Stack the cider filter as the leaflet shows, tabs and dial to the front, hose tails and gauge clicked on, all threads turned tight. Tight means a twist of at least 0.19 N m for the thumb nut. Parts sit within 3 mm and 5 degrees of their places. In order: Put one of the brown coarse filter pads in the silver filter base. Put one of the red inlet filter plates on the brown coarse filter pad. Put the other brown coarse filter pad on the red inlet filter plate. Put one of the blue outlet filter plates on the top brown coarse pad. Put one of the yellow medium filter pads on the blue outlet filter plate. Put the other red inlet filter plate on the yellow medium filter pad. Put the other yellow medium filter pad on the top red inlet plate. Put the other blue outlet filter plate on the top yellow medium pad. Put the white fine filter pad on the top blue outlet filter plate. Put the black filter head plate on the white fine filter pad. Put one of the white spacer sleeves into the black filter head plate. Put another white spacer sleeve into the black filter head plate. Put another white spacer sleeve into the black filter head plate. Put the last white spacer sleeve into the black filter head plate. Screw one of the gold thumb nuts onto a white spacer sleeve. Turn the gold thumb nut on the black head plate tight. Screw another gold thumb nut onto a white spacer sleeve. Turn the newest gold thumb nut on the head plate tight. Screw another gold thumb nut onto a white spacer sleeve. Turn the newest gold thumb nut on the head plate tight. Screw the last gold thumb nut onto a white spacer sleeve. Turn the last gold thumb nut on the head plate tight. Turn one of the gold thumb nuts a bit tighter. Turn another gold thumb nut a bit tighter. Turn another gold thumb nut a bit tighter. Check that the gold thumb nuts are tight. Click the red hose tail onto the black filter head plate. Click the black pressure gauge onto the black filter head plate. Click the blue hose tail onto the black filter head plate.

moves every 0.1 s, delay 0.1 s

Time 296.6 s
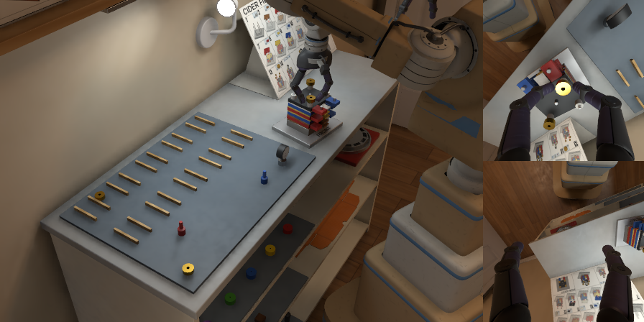C539 R623656603500600500416500445126t500426646i500574647e677573599 L547690553500600500407500465029t500523646i500477647e527598509

L501498499500448500500e501499501
L500499499500451500500e502496501
L501499499500469500500
hold
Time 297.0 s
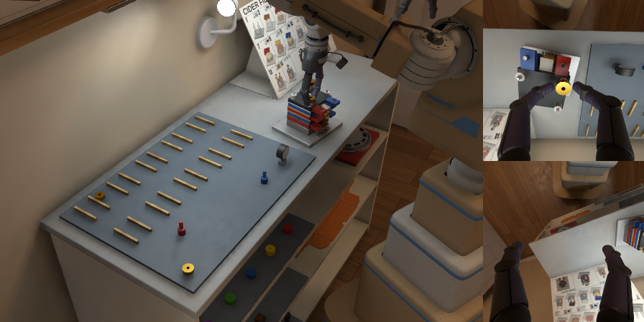C539 R623656603500600500416500445126t500426646i500574647e677573599 L547690553500600500458500409029t500523646i500477647e527598509

hold
Lt500495500i500505500
hold
Lt500495500i500505500
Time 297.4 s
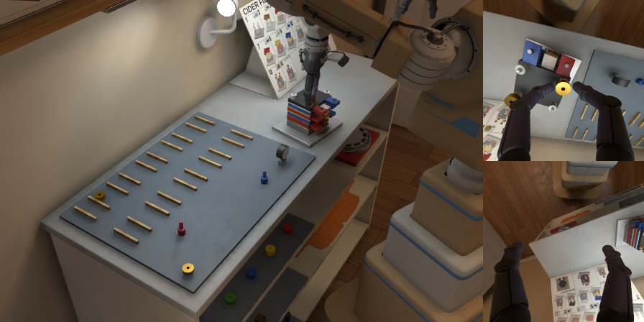C539 R623656603500600500416500445126t500426646i500574647e677573599 L547690553500600500466499406027t500522646i500478647e527599509

Li500501500
Lt500496499i500507498
Lt500491497i500514495
L501498500501501500500t500488495i500519492
L501498500501506500500
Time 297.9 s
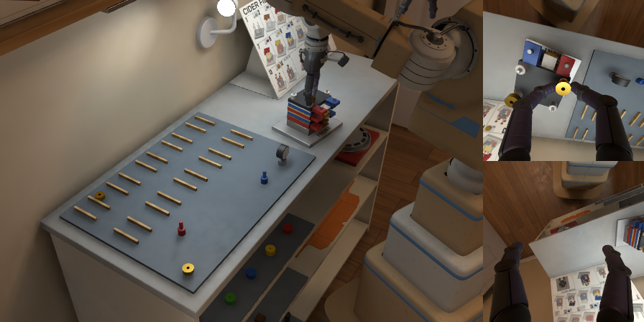C539 R623656603500600500416500445126t500426646i500574647e677573599 L547690553500600500466500406019t500518646i500482647e527599509

L501498499500513500500t500487495i500518493
L501498499500529500500
L501498499500544500500e504492502
L501498499500550500500
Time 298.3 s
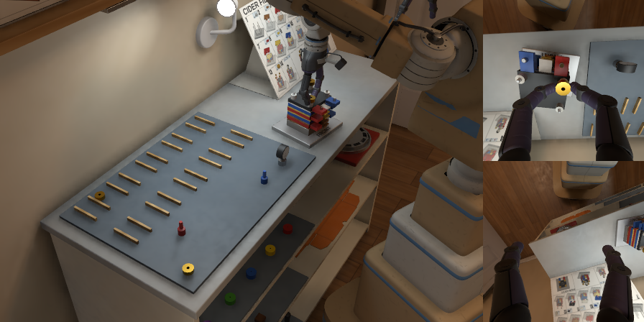C539 R623656603500600500416500445126t500426646i500574647e677573599 L547690553500600500438500422018t500517646i500482646e527598508

L501498500500552500500
L502498500500553501500
L502498499500552501500
L501498499500552500500e505492502
